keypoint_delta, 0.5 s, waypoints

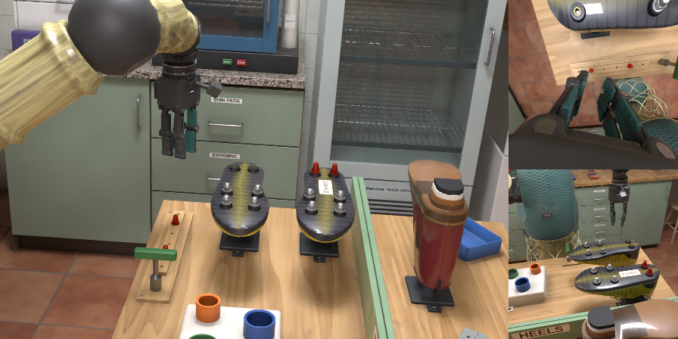R -124 563 1393, 1 100 0, -45 1 -90, 28. Camera 763, 2 40 92, 100 -5 0

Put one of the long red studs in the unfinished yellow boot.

R494632508479500506517500496
